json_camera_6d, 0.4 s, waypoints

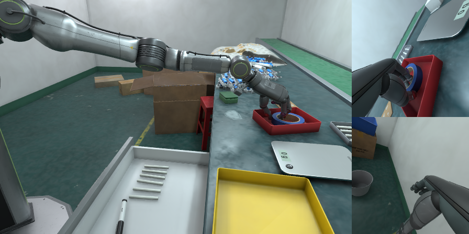R -552 350 56, 1 91 41, 57 33 -75, 114, tips 18 -13 147, 25 124 148, 5 125 149, -15 125 145, -33 123 122. L 385 0 881, 30 75 60, -85 -8 52, 11, tips 17 -40 148, 28 -70 149, 7 -69 149, -12 -51 67, -26 -50 60. Camera 1143, -1 -91 -41
{"right": {"position": [-0.552, 0.350, 0.056], "rotation": [0.822, -0.242, 0.516, 0.570, 0.334, -0.751], "gripper": 0.114, "thumb": [0.018, -0.013, 0.147], "index": [0.025, 0.124, 0.148], "middle": [0.005, 0.125, 0.149], "ring": [-0.015, 0.125, 0.145], "little": [-0.033, 0.123, 0.122]}, "left": {"position": [0.385, 0.000, 0.881], "rotation": [-0.430, 0.662, -0.614, -0.853, -0.075, 0.516], "gripper": 0.011, "thumb": [0.017, -0.040, 0.148], "index": [0.028, -0.070, 0.149], "middle": [0.007, -0.069, 0.149], "ring": [-0.012, -0.051, 0.067], "little": [-0.026, -0.050, 0.060]}}

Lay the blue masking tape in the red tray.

{"right": {"position": [-0.552, 0.350, 0.056], "rotation": [0.822, -0.243, 0.515, 0.569, 0.333, -0.751], "gripper": 0.114, "thumb": [0.018, -0.013, 0.147], "index": [0.025, 0.124, 0.148], "middle": [0.005, 0.125, 0.149], "ring": [-0.015, 0.125, 0.145], "little": [-0.033, 0.123, 0.122]}, "left": {"position": [0.384, -0.002, 0.881], "rotation": [-0.429, 0.662, -0.614, -0.853, -0.074, 0.516], "gripper": 0.000, "thumb": [0.019, -0.060, 0.141], "index": [0.027, -0.062, 0.146], "middle": [0.006, -0.058, 0.144], "ring": [-0.012, -0.051, 0.066], "little": [-0.026, -0.050, 0.060]}}
